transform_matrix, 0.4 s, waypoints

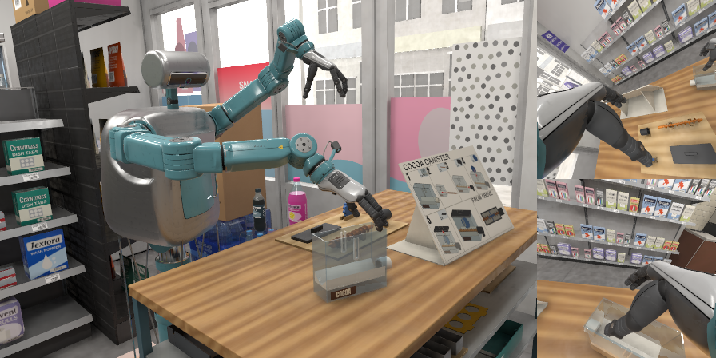R 741 -248 183, 36 37 -85, 72 -69 0, 81, tips 15 -2 124, 21 95 125, 4 95 125. L 552 103 465, 0 0 -100, -100 0 0, 96, tips 15 12 123, 21 -106 124, 4 -106 125. Base. Camera 892 -1225 493, -37 91 -21, 93 37 -5
right matrix: 0.592 0.721 0.360 0.741 0.616 -0.693 0.375 -0.248 0.519 0.000 -0.855 0.183; gripper: 0.081; thumb: 0.015 -0.002 0.124; index: 0.021 0.095 0.125; middle: 0.004 0.095 0.125
left matrix: 0.001 -1.000 0.000 0.552 -1.000 -0.001 -0.001 0.103 0.001 0.000 -1.000 0.465; gripper: 0.096; thumb: 0.015 0.012 0.123; index: 0.021 -0.106 0.124; middle: 0.004 -0.106 0.125
base: 0.000 0.000 0.000

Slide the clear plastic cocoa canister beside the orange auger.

right matrix: 0.605 0.705 0.369 0.686 0.602 -0.709 0.367 -0.268 0.521 0.000 -0.854 0.182
left matrix: 0.001 -1.000 0.001 0.551 -1.000 -0.001 0.000 0.102 0.000 -0.001 -1.000 0.466
